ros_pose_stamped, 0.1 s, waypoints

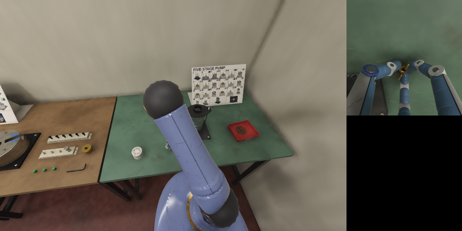R 413 77 875, 0 0 -100, 51 86 0, 13, tips 0 -15 146, 12 7 145, -12 8 145. Base. Head -9 49. Camera 17 139 1617, 65 -10 -75, -15 -99 0
pose: {position: {x: 0.4132, y: 0.0774, z: 0.8749}, orientation: {x: 0.265, y: 0.964, z: -0.002, w: 0.000}}
gripper: {position: 0.0129}
thumb: {thumb_x: 0.0000, thumb_y: -0.0152, thumb_z: 0.1459}
index: {index_x: 0.0117, index_y: 0.0070, index_z: 0.1446}
middle: {middle_x: -0.0122, middle_y: 0.0078, middle_z: 0.1454}
base: {forward: 0.0000, left: 0.0000, turn_left: 0.000}
head: {pan: -0.149, tilt: 0.851}

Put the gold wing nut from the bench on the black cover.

pose: {position: {x: 0.4133, y: 0.0773, z: 0.9239}, orientation: {x: 0.261, y: 0.965, z: -0.003, w: 0.003}}
gripper: {position: 0.0000}
thumb: {thumb_x: 0.0000, thumb_y: -0.0054, thumb_z: 0.1415}
index: {index_x: 0.0038, index_y: 0.0023, index_z: 0.1404}
middle: {middle_x: -0.0029, middle_y: 0.0007, middle_z: 0.1398}
base: {forward: 0.0001, left: -0.0001, turn_left: 0.000}
head: {pan: -0.141, tilt: 0.859}
